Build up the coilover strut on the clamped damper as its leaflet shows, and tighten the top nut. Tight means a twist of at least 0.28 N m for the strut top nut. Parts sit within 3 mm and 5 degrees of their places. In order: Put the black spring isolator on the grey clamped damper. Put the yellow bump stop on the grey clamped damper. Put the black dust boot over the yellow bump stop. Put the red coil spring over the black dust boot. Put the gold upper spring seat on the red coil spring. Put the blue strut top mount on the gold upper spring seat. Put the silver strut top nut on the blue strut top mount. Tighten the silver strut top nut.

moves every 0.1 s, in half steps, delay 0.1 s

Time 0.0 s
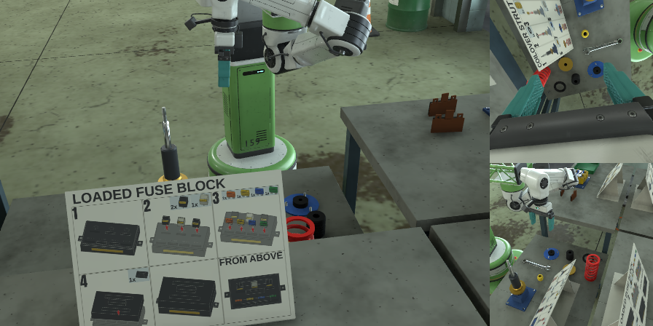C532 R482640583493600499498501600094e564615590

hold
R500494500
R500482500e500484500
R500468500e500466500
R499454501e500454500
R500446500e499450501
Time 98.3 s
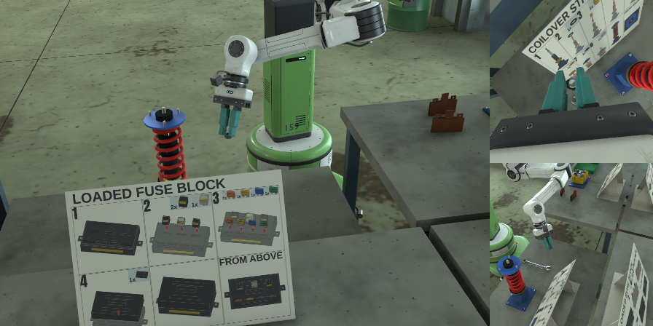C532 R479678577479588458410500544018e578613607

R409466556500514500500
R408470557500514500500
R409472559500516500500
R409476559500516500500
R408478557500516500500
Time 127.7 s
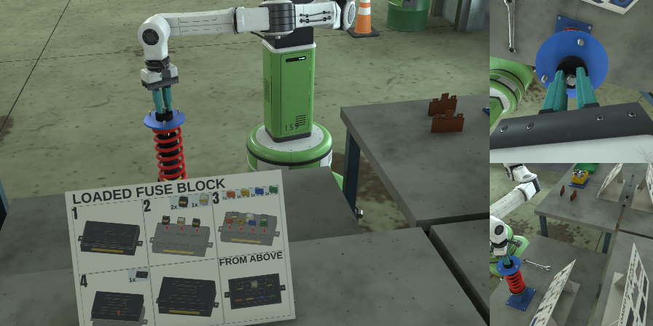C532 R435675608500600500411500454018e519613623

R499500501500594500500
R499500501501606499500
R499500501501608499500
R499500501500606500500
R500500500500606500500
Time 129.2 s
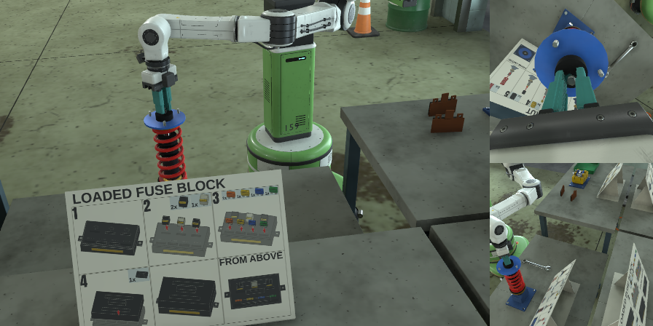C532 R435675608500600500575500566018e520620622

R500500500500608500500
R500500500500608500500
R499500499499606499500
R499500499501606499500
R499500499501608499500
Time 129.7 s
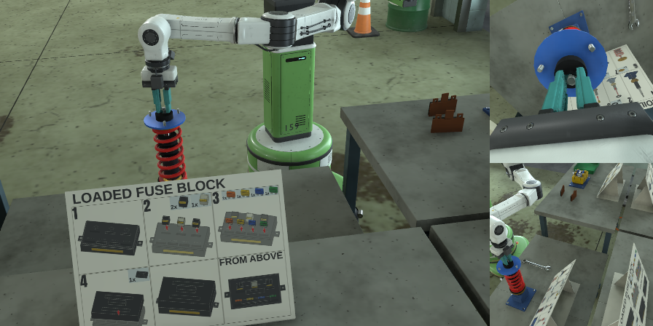C532 R435675608500600500599500483018e520621622

R499500499499608499500
R499500499499608499500
R499500499500606500500
R499500499500592500500
R499500499500574500500
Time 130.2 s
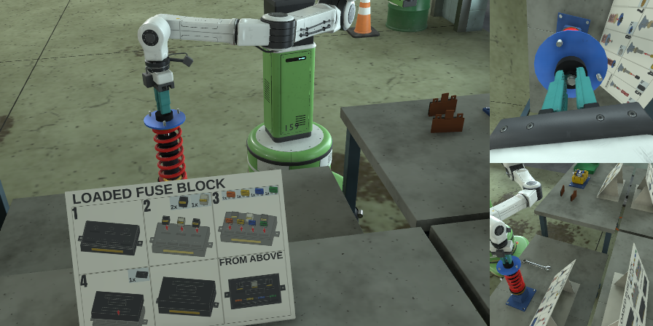C532 R435675608500600500535500406018e519622622

R497500500499546501500
hold
hold
R500500500500500500500
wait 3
R500500500500500500510
R500500500500500500509
hold
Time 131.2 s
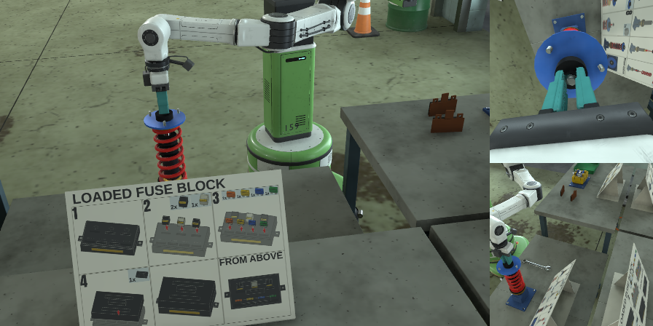C532 R435675608500600500515500401018e519622622

hold
hold
hold
hold
R499498501499484501500
R499498501499458501500
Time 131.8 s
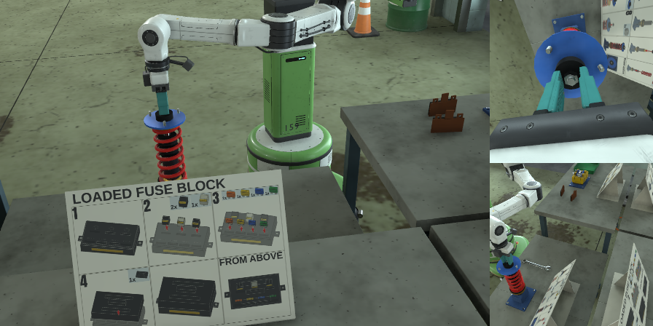C532 R435675608500600500519500402027e519622621

R500500500500430500500
R500500500500408500500
R500500500500396500500
R500498500500392500500
R500498500499392501500
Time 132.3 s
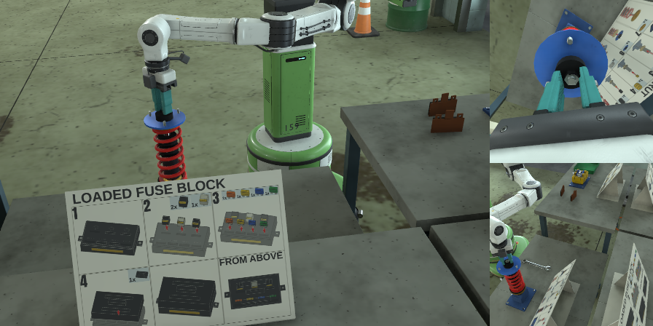C532 R435675608500600500585500447027e519621622

R500498500499392501500
R500500500501392501500
R500500500501392501500
R500500500499392501500
R500500500499392501500
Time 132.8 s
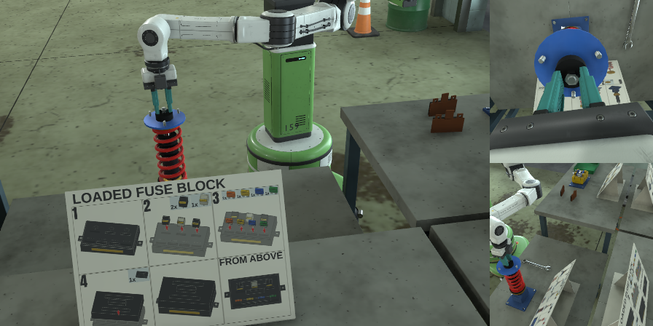C532 R434675608500600500591500542027e519619622

R500498500500392500500
R500498500500392500500
R500500503500392500500
R501500501499392501500
R500498500499392501500
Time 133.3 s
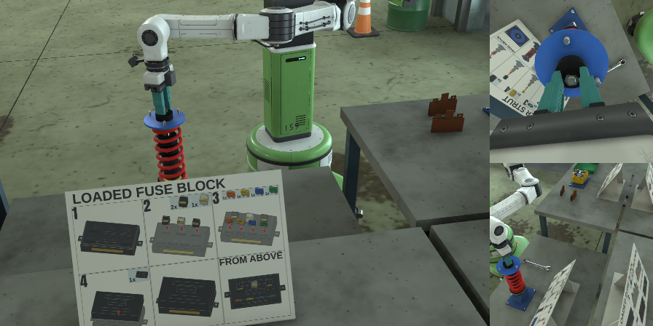C532 R434675608500600500514500599027e519617622

R500498500500392503500
R500500500500392503500
R501500499500392500500
R500500500500392500500
R499498501500392500500
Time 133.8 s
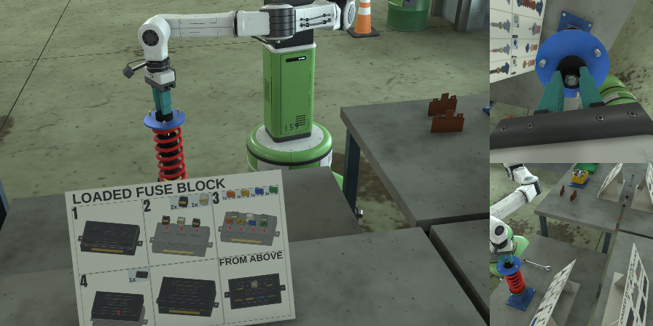C532 R435675608500600500431500573027e519615623

R500498500499394501500
R500500500499394501500
R501500501500392500500
R501498501500392500500
R500498500500402500500
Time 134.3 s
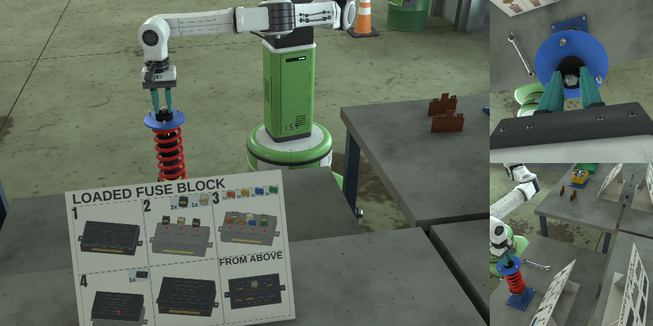C532 R435675608500600500401500483027e519612624

R500498500499420501500
R500500500500448500500
R500500500500478500500
R500500500
R501500501500500500473
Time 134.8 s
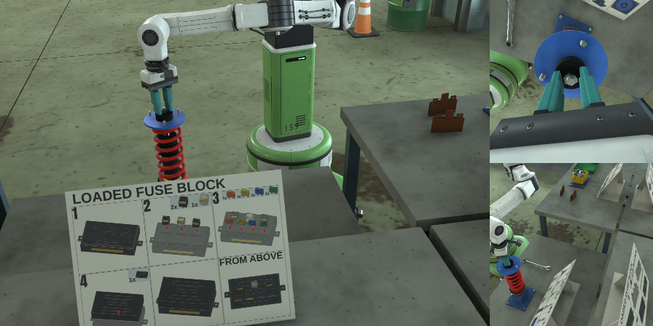C532 R435675608500600500422500437027e519610625

hold
hold
hold
hold
hold
hold
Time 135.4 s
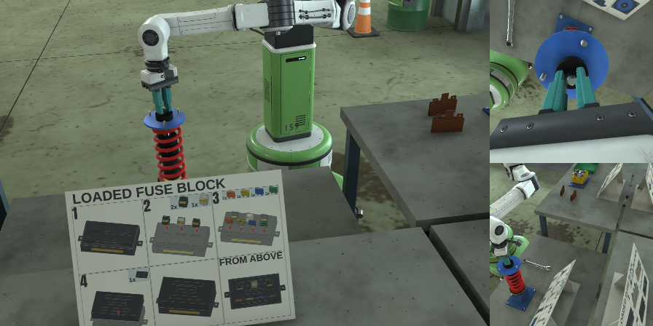C532 R435675608500600500422500437018e519610625

R500498500500516500500
R500498500500542500500
R500498500500572500500
R500500500500594500500
R500500500500606500500
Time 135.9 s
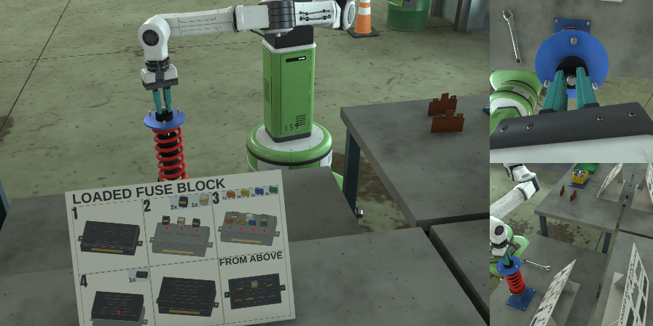C532 R435675608500600500402500480018e519612624

R500500500500608500500
R500500500501608499500
R500500500501610499500
R499500499500610500500
R499500499500608500500
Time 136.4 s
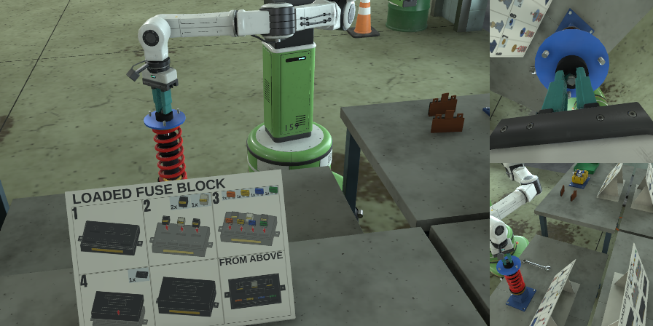C532 R435675608500600500424500565018e519614623

R500500500499608499500
R500500500499610499500
R500500500499610499500
R497500500499610499500
R499500501500610497500
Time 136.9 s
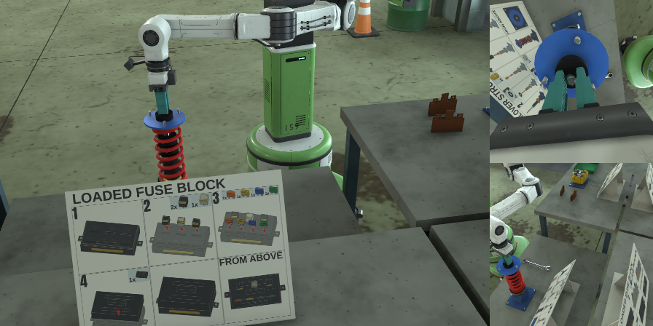C532 R435675608500600500523500597018e520618622

R500500500500608500500
R500500500500608500500
R500500500500610500500
R499500501501610499500
R499500501500610497500
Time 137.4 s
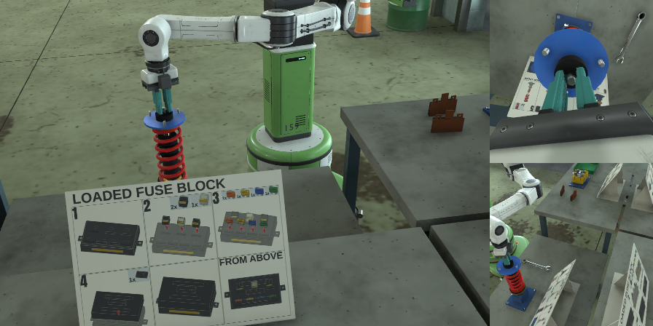C532 R435675608500600500591500542018e520619622

R499498501499610499500
R500498500500608500500
R500498500500608500500
R500498500501610499500
R499498501500610497500
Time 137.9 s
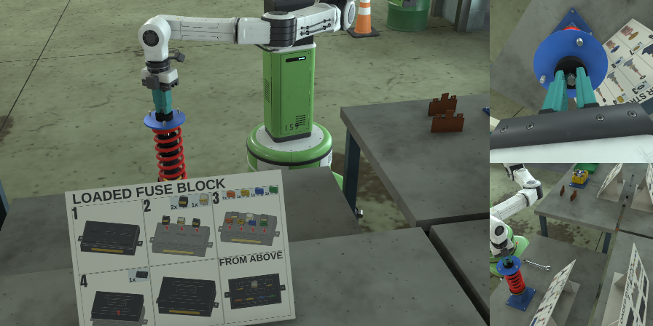C532 R435675608500600500578500438018e520621621

R499498501499610499500
R499498501500598500500
R500498500500580500500
R500498500500552500500
R500498500500524500500
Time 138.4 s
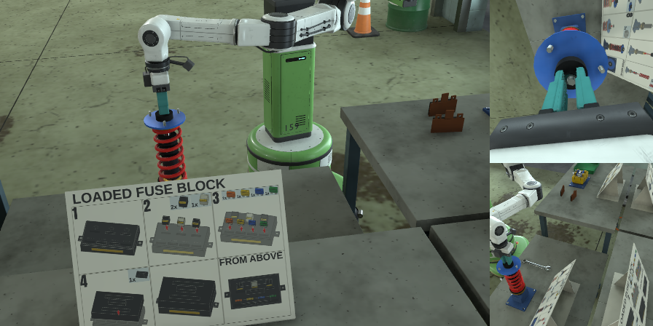C532 R435676608500600500511500401018e520622621

hold
hold
R499498501500500500510
R499498501500500500509
hold
hold
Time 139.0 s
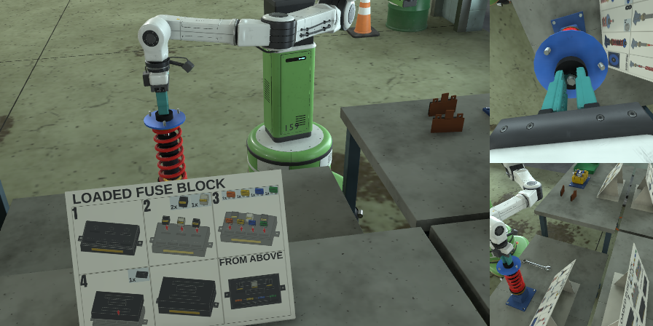C532 R435675608500600500508500400024e520622621

R500500500500494500500
R501500499500470500500
R501500499500444500500
R500500500500418500500
R500500500500400500500
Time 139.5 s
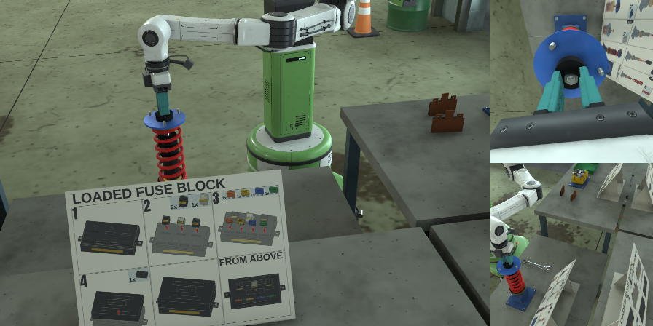C532 R435675608500600500544500410027e519621622

R500498500500394500500
R500498500499392501500
R500500503499392501500e499502499
R501500501500392500500
R500500500501392501500
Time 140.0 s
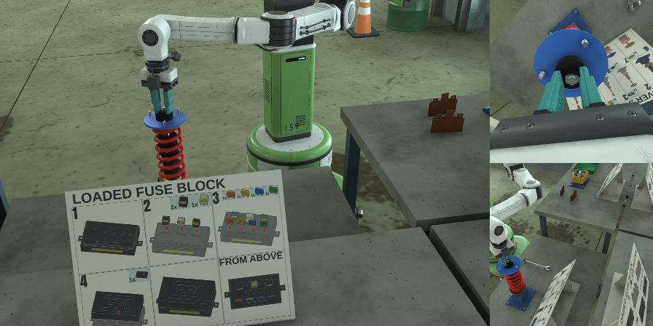C532 R435676608500600500599500488027e519621622

R500498500499392501500
R500500500500392500500
R500500500501392501500
R500500500499392501500
R501498501499392501500
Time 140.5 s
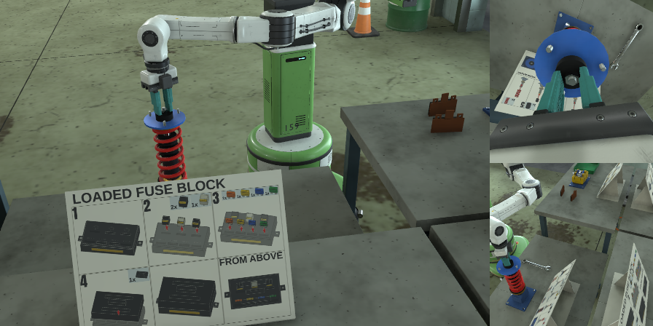C532 R435676608500600500572500570027e519620622

R500498503500392500500
R501498499500392500500
R500500500499392501500
R500500500499392501500
R500500500501392501500
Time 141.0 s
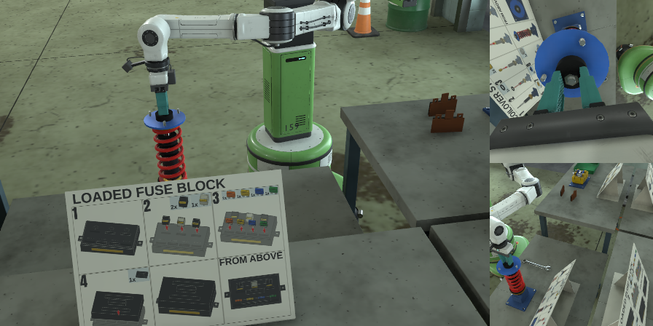C532 R435676608500600500471500596027e519617622

R499498501500392503500
R500498500499392501500
R500500500500394500500
R500500500500394500500
R500498500500392500500
